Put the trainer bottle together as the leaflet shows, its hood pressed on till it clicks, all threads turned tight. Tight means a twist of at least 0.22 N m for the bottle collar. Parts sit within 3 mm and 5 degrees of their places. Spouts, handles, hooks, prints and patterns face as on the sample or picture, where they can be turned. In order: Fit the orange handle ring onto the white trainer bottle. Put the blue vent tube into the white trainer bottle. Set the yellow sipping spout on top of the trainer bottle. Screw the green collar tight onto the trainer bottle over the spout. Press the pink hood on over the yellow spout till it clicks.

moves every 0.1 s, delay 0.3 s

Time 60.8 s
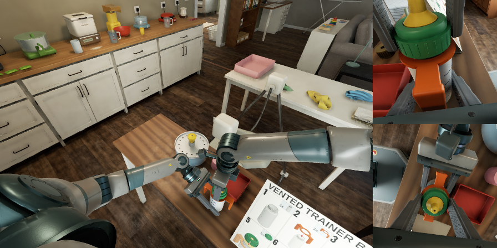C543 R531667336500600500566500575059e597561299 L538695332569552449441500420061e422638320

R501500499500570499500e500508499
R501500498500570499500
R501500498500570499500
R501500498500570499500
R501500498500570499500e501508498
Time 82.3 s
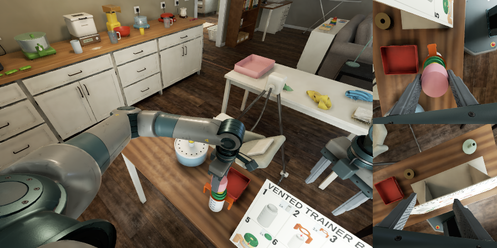C543 R594620309500600500529500404083e649536246 L530655337500600500441500419056e449597361

L499508499
hold
hold
hold
L499501499500500500490
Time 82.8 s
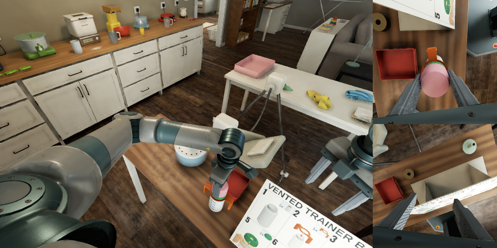C543 R594620309500600500529500404083e649536246 L531662336500600500441500420058e449601359

L499502499
L499504499
L499506499
L499507499
L499509499
L499510499
L499511499
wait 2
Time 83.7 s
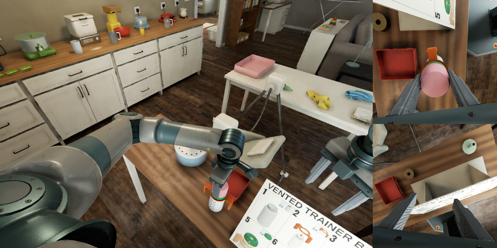C543 R594620310500600500529500404083e649536247 L531662337500600500441500419058e450601359

hold
hold
hold
L499507499500500500504
L499502499
L499498499
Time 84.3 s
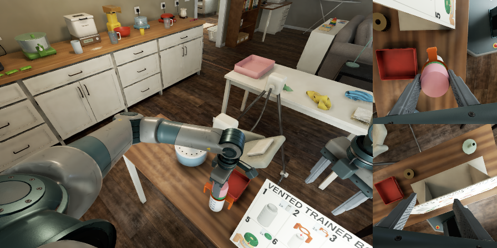C543 R594620310500600500529500404083e649537247 L532662337500600500441500419058e450601360

L499495499
hold
hold
hold
hold
